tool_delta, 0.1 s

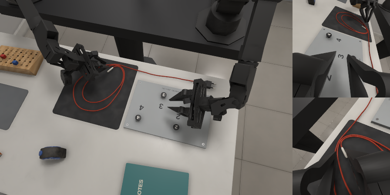R -185 625 391, 54 78 30, 51 -3 -86, 20. L 70 587 211, -75 63 20, 22 -4 97, 24. Camera 1467, -3 93 37, 100 3 0

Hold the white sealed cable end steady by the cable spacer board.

R497499504500500500501 L500500500500500500501
